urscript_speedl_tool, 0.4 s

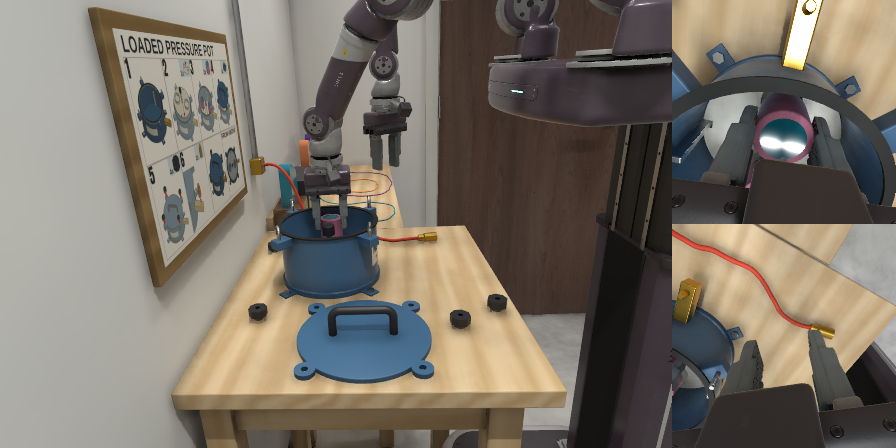R 106 228 1035, -1 100 0, 83 1 56, 42. L -32 321 898, 0 100 10, 100 0 -1, 46. Base. Camera 1243, -2 34 94, 100 7 0

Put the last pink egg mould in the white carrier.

speedl(in_tool([0.000, 0.000, 0.000, 0.00, 0.00, 0.00]), a=5) # right
rq_move(141) # right
speedl(in_tool([-0.003, 0.001, 0.032, -0.01, 0.02, 0.09]), a=5) # left
rq_move(157) # left
set_base([0.000, 0.000, 0.000])
